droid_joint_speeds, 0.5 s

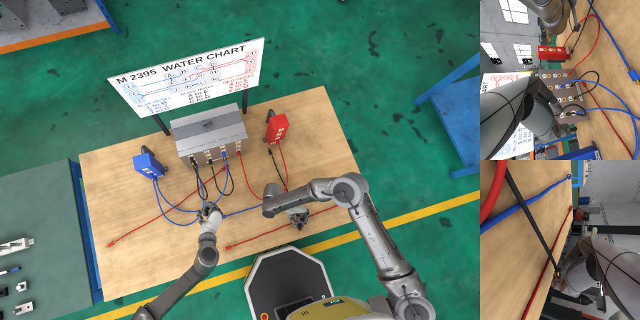R joints 97 15 -118 91 139 -90 150, 401 -74 32, -76 8 -64, -11 -99 0, 2, tips 17 39 134, 17 64 136, 7 49 68, -11 46 60. L joints 77 89 -108 137 -7 -44 44, 582 307 204, 66 38 -64, -51 86 -1, 14, tips 15 -29 134, 16 -72 135, 6 -46 80, -11 -44 71. Torso joints 734. Base. Camera 458 199 1350, 23 -8 -97, -29 -96 1

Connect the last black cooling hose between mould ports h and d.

[0.12, 0.15, -0.16, 0.32, -0.49, -0.05, -0.36, 1.00, 0.007, 0.033, -0.024, 0.009, -0.033, -0.024, 0.000, 0.000, 0.000, 0.000, 0.000, 0.000, 0.11, -0.55, 0.00, 0.09, 0.24, -0.78, 0.15, 0.87, 0.000, 0.000, 0.000, 0.000, 0.000, 0.000, 0.000, 0.000, 0.000, 0.000, 0.000, 0.000, 0.000, 0.000, 0.000, 0.000]
